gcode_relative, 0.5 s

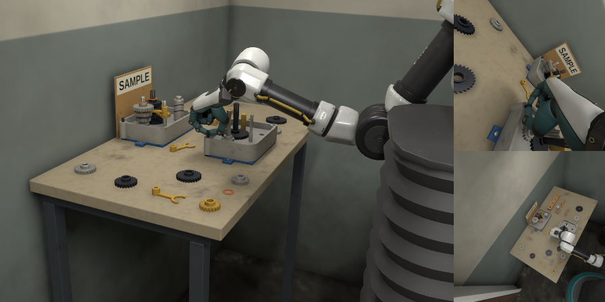R 557 -313 856, 1 -24 -97, 99 -14 5, 0, tips 18 35 106, 19 55 108, 7 44 68, -10 42 60, -21 40 55. Base. Camera 234 798 1261, 22 -91 -36, -97 -25 4

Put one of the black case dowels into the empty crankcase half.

G91 G1 X0.0 Y0.0 Z0.0 A0.0 B0.0 C0.0 S6.5
M100 (thumb) -0.1 -3.3 -0.4
M100 (index) -1.1 7.5 0.1
M100 (middle) 0.0 0.0 1.4
M100 (ring) 0.1 -1.6 2.9
M100 (little) -0.3 -0.8 3.2
